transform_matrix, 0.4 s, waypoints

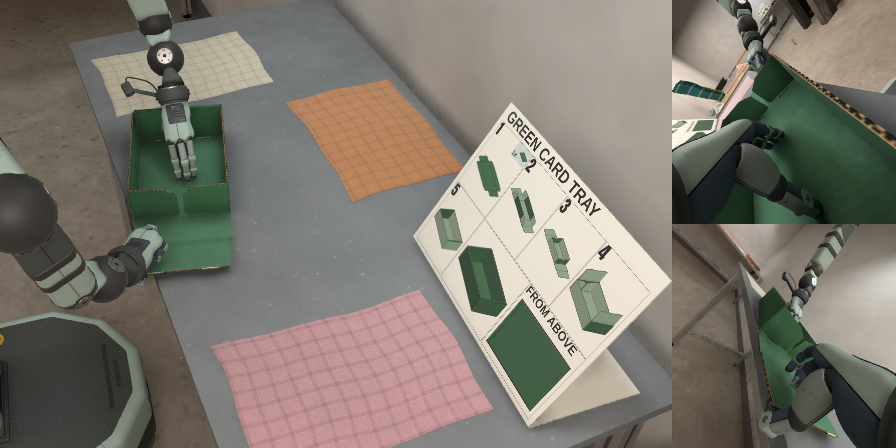R 321 -224 9, 21 34 -92, 48 78 40, 26, tips 13 13 90, 13 66 91, 5 37 62, -9 34 56. L 417 34 12, 1 -3 -100, 4 100 -3, 81, tips 13 12 103, 18 -89 104, 3 -93 105, -11 -90 102. Base. Camera 307 -1219 982, 25 69 -68, 95 -32 2
right matrix: -0.850 0.483 0.210 0.321 0.527 0.779 0.340 -0.224 0.000 0.400 -0.916 0.009; gripper: 0.026; thumb: 0.013 0.013 0.090; index: 0.013 0.066 0.091; middle: 0.005 0.037 0.062; ring: -0.009 0.034 0.056
left matrix: -0.999 0.039 0.014 0.417 0.038 0.999 -0.032 0.034 -0.015 -0.031 -0.999 0.012; gripper: 0.081; thumb: 0.013 0.012 0.103; index: 0.018 -0.089 0.104; middle: 0.003 -0.093 0.105; ring: -0.011 -0.090 0.102
base: 0.000 0.000 0.000

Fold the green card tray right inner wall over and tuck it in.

right matrix: -0.867 0.457 0.198 0.326 0.498 0.795 0.347 -0.220 0.002 0.399 -0.917 0.037; gripper: 0.025; thumb: 0.013 0.014 0.090; middle: 0.005 0.037 0.063
left matrix: -0.999 0.038 0.008 0.417 0.038 0.999 -0.029 0.036 -0.009 -0.028 -1.000 0.001; gripper: 0.076; thumb: 0.012 0.002 0.105; middle: 0.002 -0.091 0.106; ring: -0.010 -0.089 0.102
